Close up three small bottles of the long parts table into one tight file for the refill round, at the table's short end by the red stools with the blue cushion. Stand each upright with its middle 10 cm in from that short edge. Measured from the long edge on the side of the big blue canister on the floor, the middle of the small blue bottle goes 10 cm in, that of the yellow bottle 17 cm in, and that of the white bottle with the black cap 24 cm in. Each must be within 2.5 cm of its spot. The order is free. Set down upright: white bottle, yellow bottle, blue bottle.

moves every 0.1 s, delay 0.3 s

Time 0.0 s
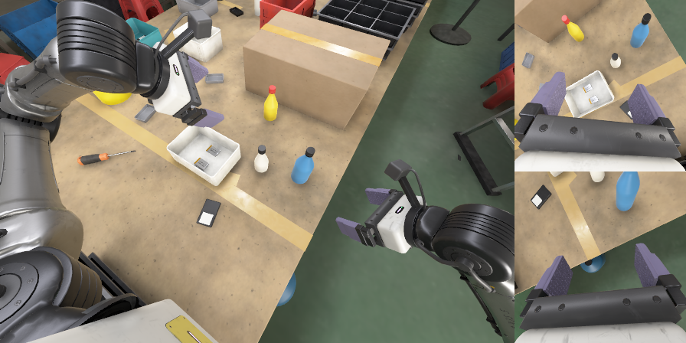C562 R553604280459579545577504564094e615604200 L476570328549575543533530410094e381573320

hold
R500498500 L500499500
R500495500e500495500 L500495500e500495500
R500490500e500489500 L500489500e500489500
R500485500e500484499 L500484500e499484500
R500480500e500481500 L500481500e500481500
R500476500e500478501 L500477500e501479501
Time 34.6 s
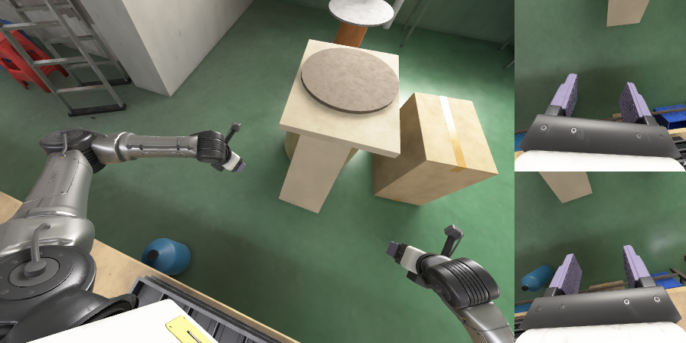C562 R604649261517593533589500454064e614612166 L479652338523593529578500438063e388601316

B499546578
B503543576
B505539573
B506536571
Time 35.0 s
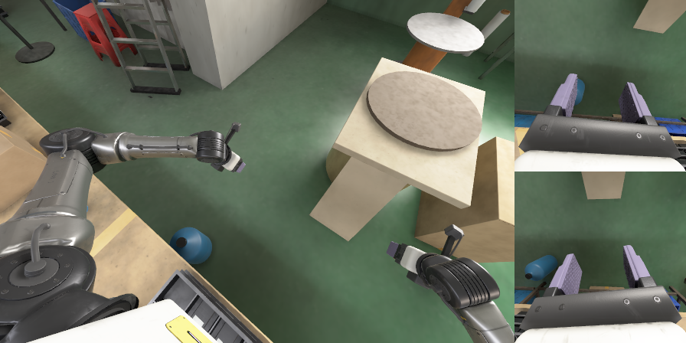C562 R604649261517593533589500454064e614612166 L479651338522593529578500438063e388601316

B507533568
B508530565
B509526561
B509522557
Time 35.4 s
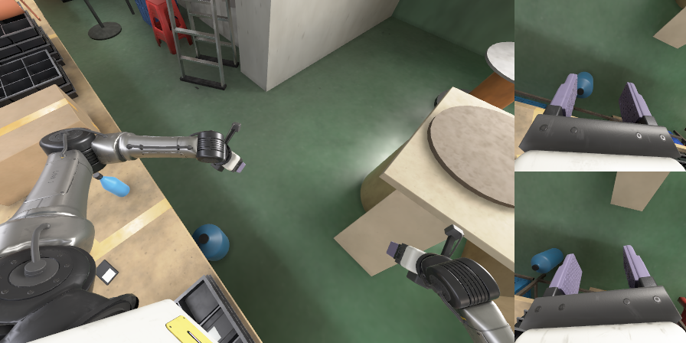C562 R604649261517593533589500454064e614612166 L479652338523593529578500438063e387601316

B509519554
B509517550
B508515546
B507512542
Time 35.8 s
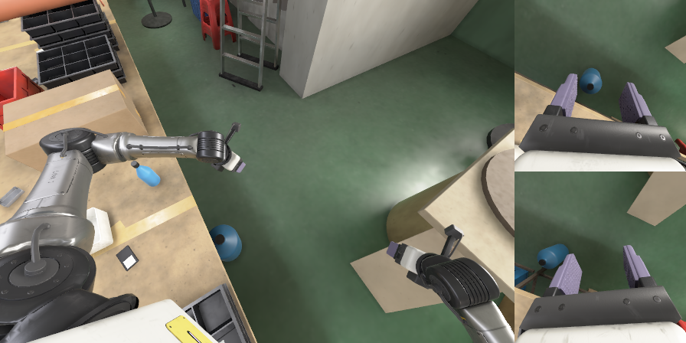C562 R604649261517593533589500454064e614612166 L479651338523593529578500438063e388601316

B506510538
B506508533
B505507529
B504506524
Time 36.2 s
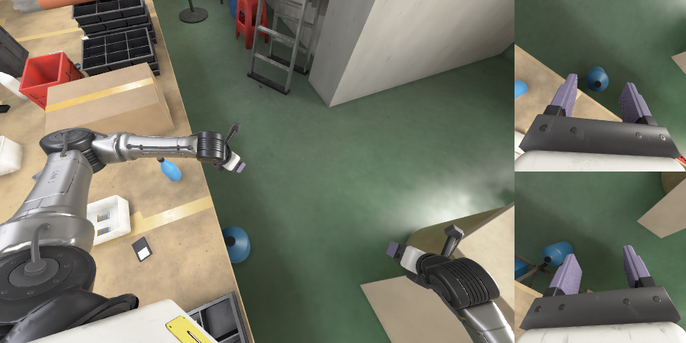C562 R604649261517593533589500454064e614612166 L479651338523593529578500438063e387601316

B503504519
B502502514
B502501510
B501501505
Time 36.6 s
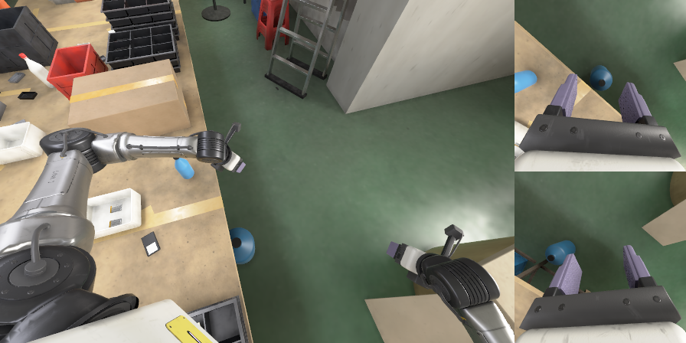C562 R604649261517593533589500454064e614612166 L479651338523593529578500438063e388601316

hold
hold
hold
hold
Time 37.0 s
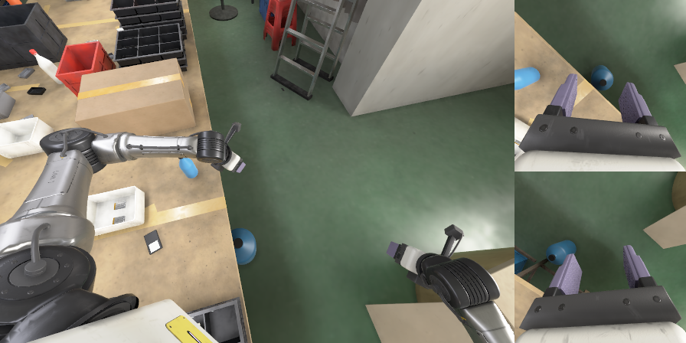C562 R604649261517593533589500454064e614612166 L479652338522593529578500438063e388601316

hold
hold
hold
L490501503499496500500
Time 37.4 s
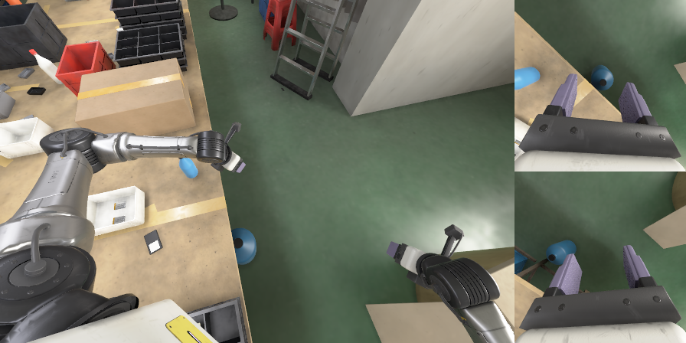C562 R604649261517593533589500454064e614612166 L479652338522593529578500438063e388601316

L479502507499491501500
L469503510499486501500
L463504512498482501500
L455506515498477501500
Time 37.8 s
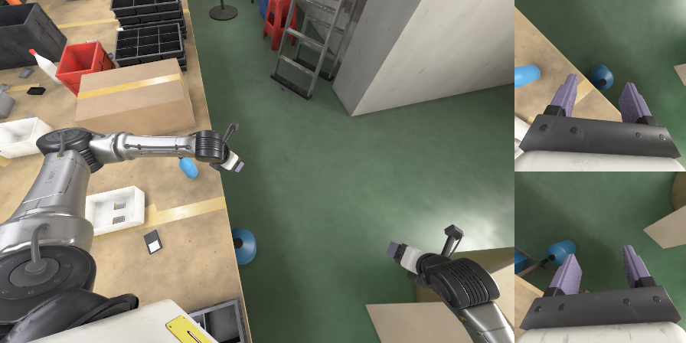C562 R604649261517593533589500454064e614612166 L475652340520593529582500443063e385600315

L450507517499474501500
L449509516500472501500
L449510516501471501500
L450511517502471501500
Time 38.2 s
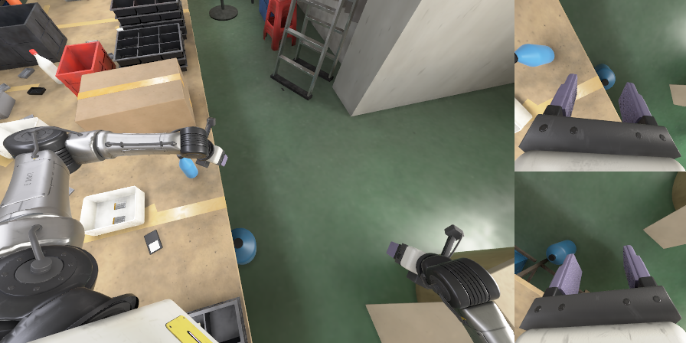C562 R604649261517593533589500454064e614612166 L456654346509594532596500472063e375593310

L451511517503472501500
L454511515504476500500
L458511513504480500500
L466509510503486501500
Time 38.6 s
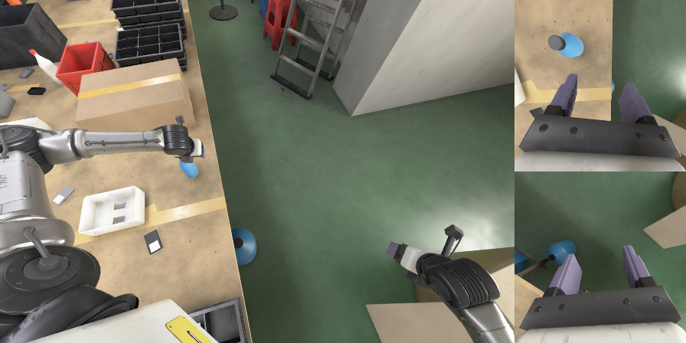C562 R604649261517593533589500454064e614612166 L434659353493593535599501516063e368586306

L475506508502491500500
L486503504501496500500
hold
L500500500
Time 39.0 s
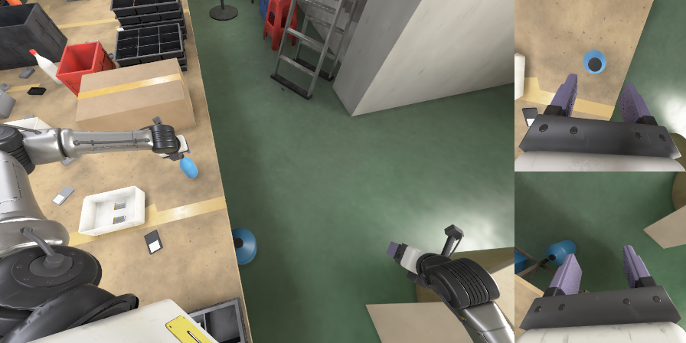C562 R604649261517593533589500454064e614612166 L419663358485592537593500538063e364582303

hold
L500502501
L499509503
L499517506
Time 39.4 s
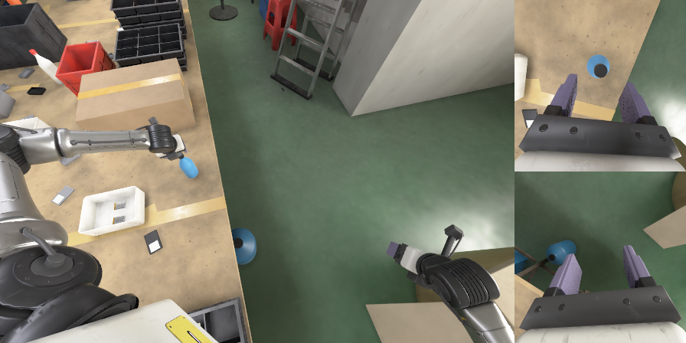C562 R604649261517593533589500454064e614612166 L418663358485592537592500539063e364582303

L499523508
L498526510
L497525509
L497522508
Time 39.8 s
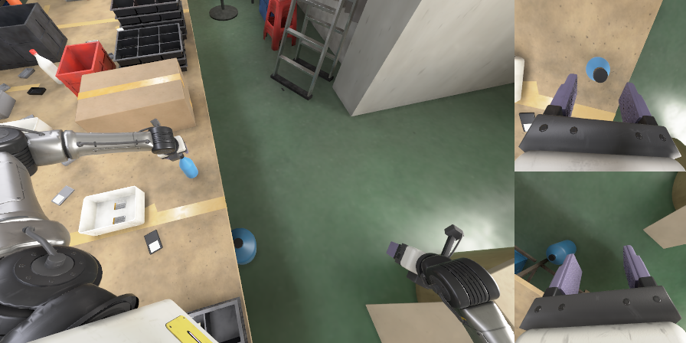C562 R604649261517593533589500454064e614612166 L417670361485592537592500539063e366586304

L498517506
L499513504
L499507502
hold
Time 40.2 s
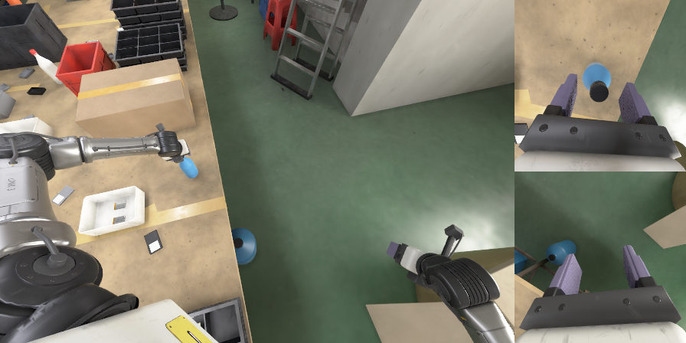C562 R604649261517593533589500454064e614612166 L416680364485592537592500538063e369593305

hold
L500500500500500500460
L500500500500500500460
L500500500500500500460
hold
L500500500500500500460
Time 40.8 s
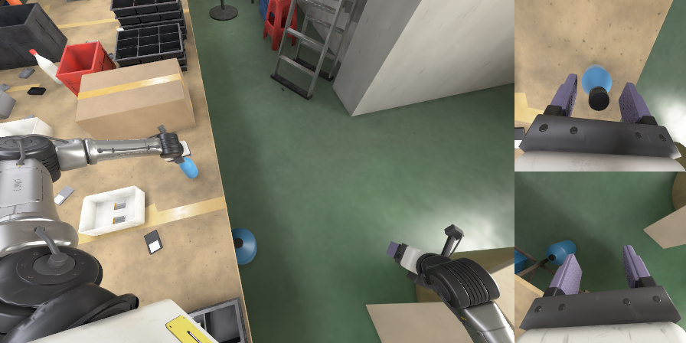C562 R604649261517593533589500454064e614612166 L416681365485592537592500538063e370594305

L500500500500500500460
L500500500500500500460
L500500500500500500465
hold
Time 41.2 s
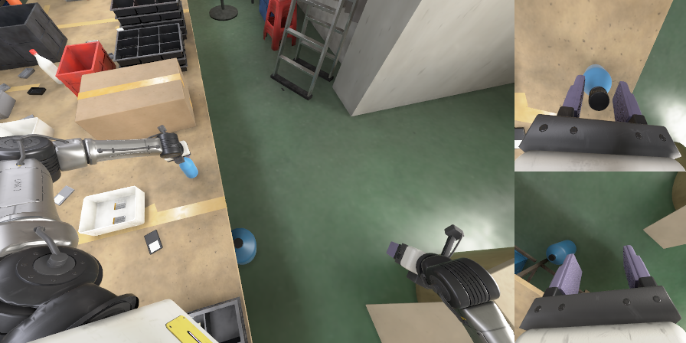C562 R604649261517593533589500454064e614612166 L416681365485592537592500538035e370594305

hold
L500498500
L500490500
L500480501
L500470502
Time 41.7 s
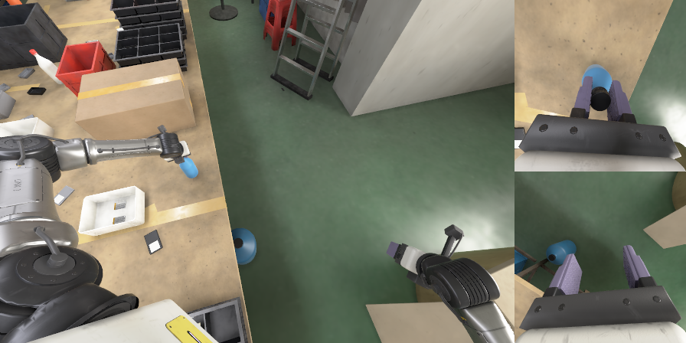C562 R604649261517593533589500454064e614612166 L416681365485592537592500538025e370594305

L500462501
L503455499499503500500
L507452497499507500500
L517454495499509500500
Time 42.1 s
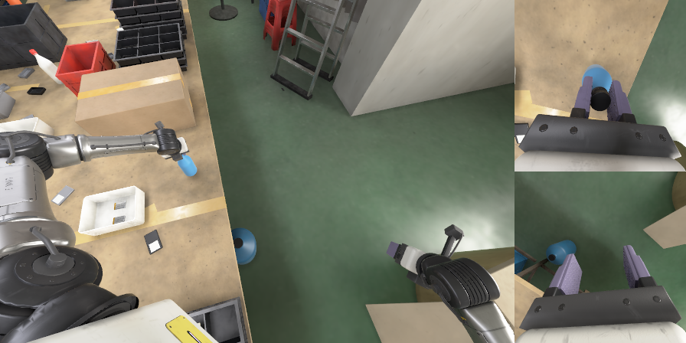C562 R604649261517593533589500454064e614612166 L416672365485592537592500538024e367587304

L527459491499510500500
L536468487499511499500
L542476485499511499500
L546482483499512500500
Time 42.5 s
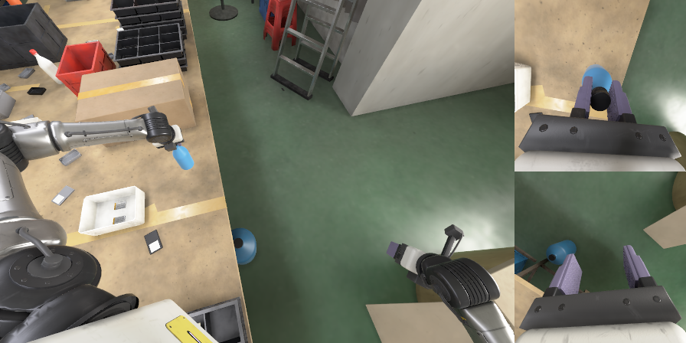C562 R604649261517593533589500454064e614612166 L421652363488592537596501528024e364578303

L548485483499512500500
L548486483499512500500
L548486483500512500500e525518518
L548486483500512499500e527517518
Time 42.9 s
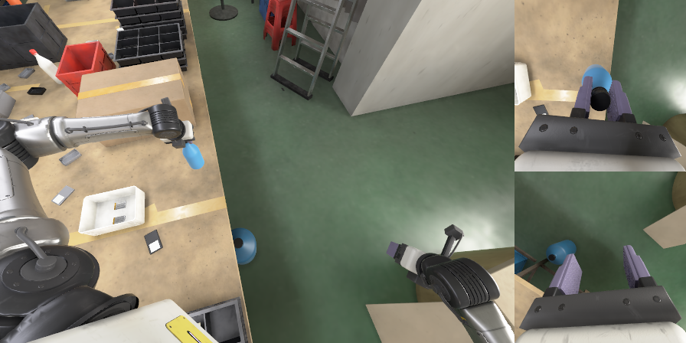C562 R604649261517593533589500454064e614612166 L440642356495593537599501511024e369585308

L548486483500513499500
L547486482500512500500
L547486482501512500500
L548486483501511499500
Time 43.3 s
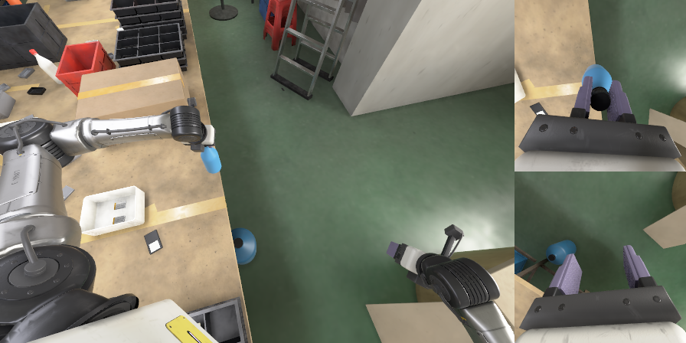C562 R604649261517593533589500454064e614612166 L461636348503593537600500493024e381593315

L547486483501511500500
L544487484501510500500
L539488485501508500500
L531490488501506500500
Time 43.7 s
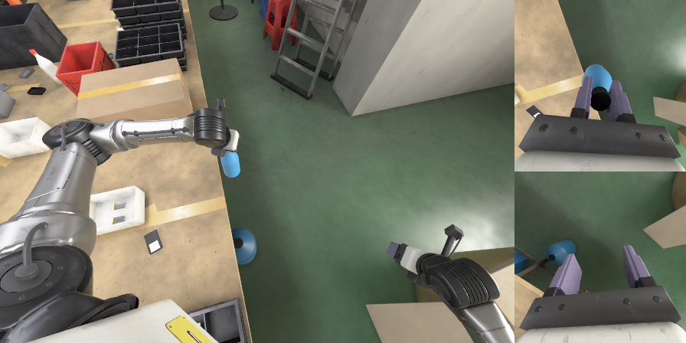C562 R604649261517593533589500454064e614612166 L481630340509592537597500475024e398600323

L524492491500505499500
L513495496500503499500
L504498499
hold
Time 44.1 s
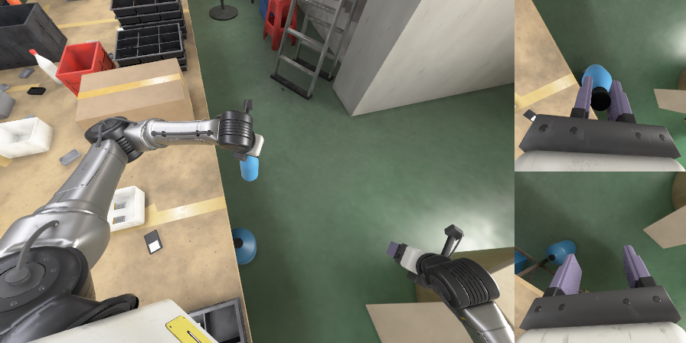C562 R604649261517593533589500454064e614612166 L497625334513592537593501464024e413603327

hold
hold
B499500498
B498498494
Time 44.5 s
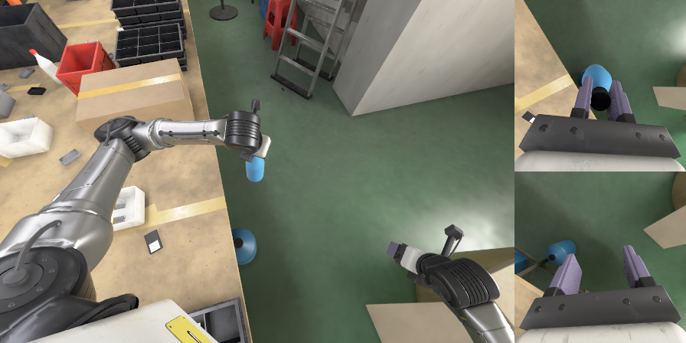C562 R604649261517593533589500454064e614612166 L499625334515592537593500463024e414603327

B498496489
B496495484
B494494478
B493492473
B491489468
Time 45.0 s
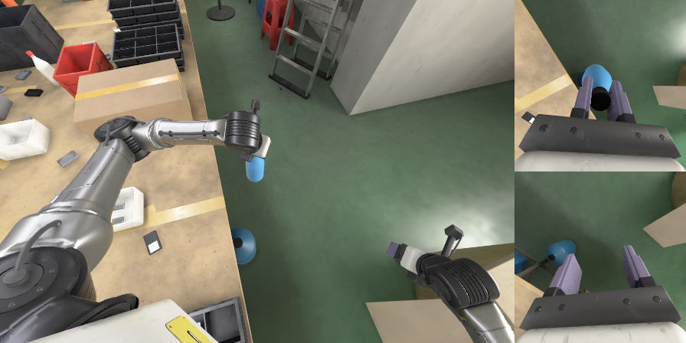C562 R604649261517593533589500454064e614612164 L499625334515592537593500463024e415603327

B490487464
B489485459
B487482454
B486478449
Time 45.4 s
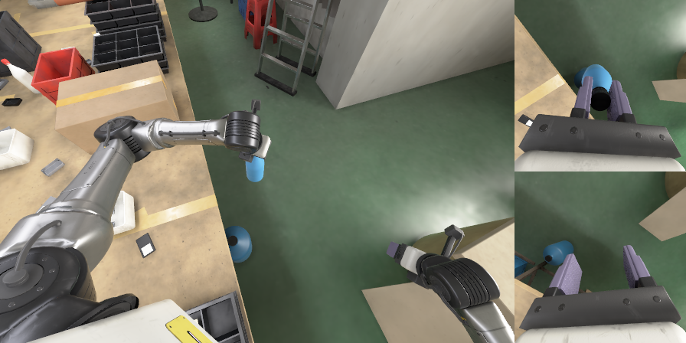C562 R604649261517593533589500454064e614612163 L499625334515592537593500463024e416603327

B485475445
B484472441
B484467438
B485463434
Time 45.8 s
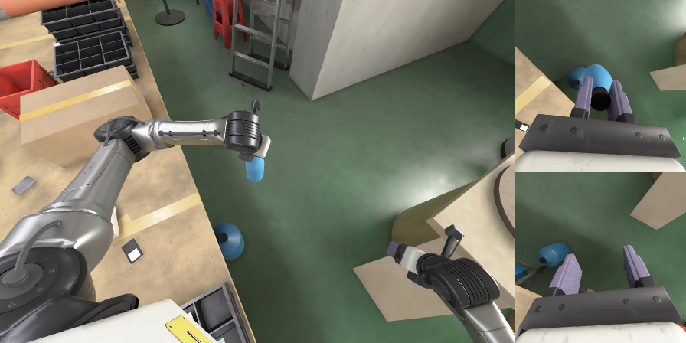C562 R604649261517593533589500454064e614612166 L499625334515592537593500463024e414603327

B485459431
B485455428
B487451425
B490447422
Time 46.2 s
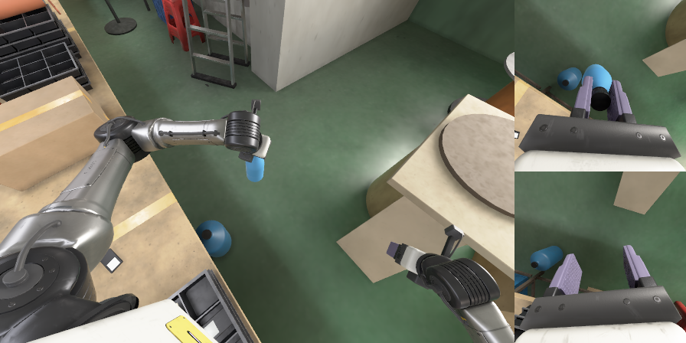C562 R604649261517593533589500454064e614612160 L499625334515592537593500463024e419603327

B492444420
B495441419
B499438417
B502436416
